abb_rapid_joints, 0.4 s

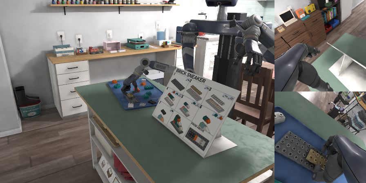R joints -36 46 69 91 -31 -71 -21, 563 -292 24, 0 0 -100, 94 -34 0, 22, tips 17 21 107, 17 72 108, 6 44 71, -10 41 62, -22 40 56. L joints 76 87 -49 117 62 -108 86, 441 368 316, 33 -17 -93, -56 -83 -5, 96, tips 15 12 123, 21 -106 124, 4 -106 125, -13 -107 122, -28 -104 102. Torso joints 530. Base. Camera 1365 814 569, -58 -73 -36, -79 62 -1
T_ROB_R: MoveAbsJ [-35.6,46.1,69.3,91.3,-31.3,-70.8,-21.2], vmax, fine, tool0;
T_ROB_R: g_MoveTo 21.6;
T_ROB_R: Set_thumb [16.7,21.4,106.8];
T_ROB_R: Set_index [16.8,72.1,107.8];
T_ROB_R: Set_middle [6.3,43.9,70.9];
T_ROB_R: Set_ring [-9.9,40.8,62.1];
T_ROB_R: Set_little [-22.0,40.1,55.7];
T_ROB_L: MoveAbsJ [75.6,86.5,-49.1,116.7,61.5,-107.9,86.3], vmax, fine, tool0;
T_ROB_L: g_MoveTo 96.0;
T_ROB_L: Set_thumb [15.0,12.0,123.1];
T_ROB_L: Set_index [21.1,-105.6,124.2];
T_ROB_L: Set_middle [4.0,-106.2,125.3];
T_ROB_L: Set_ring [-12.6,-106.9,121.5];
T_ROB_L: Set_little [-28.2,-104.4,102.2];
Set_torso [529.9];
Set_base [0.0,0.0,0.0];

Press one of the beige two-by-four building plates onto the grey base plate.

T_ROB_R: MoveAbsJ [-35.8,45.7,69.5,91.4,-31.0,-70.6,-21.1], vmax, fine, tool0;
T_ROB_R: g_MoveTo 2.8;
T_ROB_R: Set_thumb [17.7,33.4,106.8];
T_ROB_R: Set_index [18.0,58.4,107.9];
T_ROB_R: Set_middle [6.3,43.1,73.9];
T_ROB_R: Set_ring [-9.9,39.8,66.1];
T_ROB_R: Set_little [-21.0,39.1,59.7];
Set_base [0.1,0.1,0.0];
